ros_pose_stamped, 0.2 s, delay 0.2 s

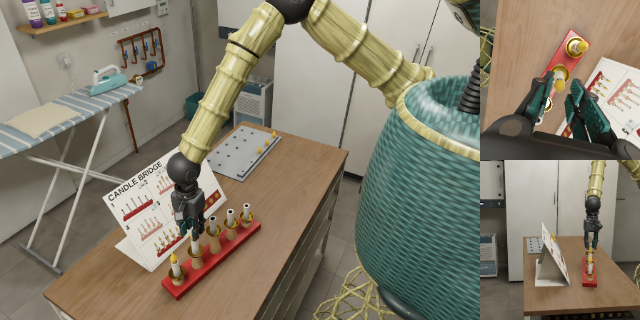R 606 231 203, 0 1 -100, 100 7 0, 30. Base. Camera 142 716 947, 42 -69 -60, -86 -51 -1
pose: {position: {x: 0.6058, y: 0.2308, z: 0.2027}, orientation: {x: -0.681, y: -0.732, z: -0.003, w: 0.002}}
gripper: {position: 0.0300}
base: {forward: 0.0000, left: 0.0000, turn_left: 0.000}

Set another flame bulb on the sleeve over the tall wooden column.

pose: {position: {x: 0.6133, y: 0.1905, z: 0.2494}, orientation: {x: -0.657, y: -0.754, z: 0.000, w: 0.002}}
